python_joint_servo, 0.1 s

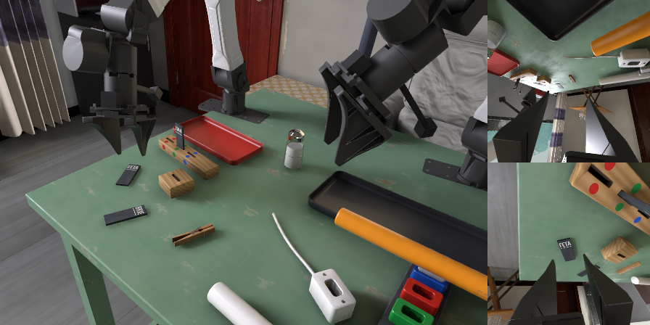R joints -6 12 108 40 77 -27, 422 -321 47, 35 19 -92, -39 92 4, 48. L joints 32 -2 106 36 75 -21, 369 69 153, 38 -55 -74, 85 53 4, 64. Camera 854 173 429, -74 -40 -55, -50 87 4
right.servo_j([-0.112, 0.215, 1.887, 0.699, 1.340, -0.466])
right.gripper.move(0.048)
left.servo_j([0.566, -0.039, 1.858, 0.633, 1.306, -0.364])
left.gripper.move(0.064)

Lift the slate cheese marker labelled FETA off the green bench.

right.servo_j([-0.112, 0.215, 1.889, 0.690, 1.340, -0.467])
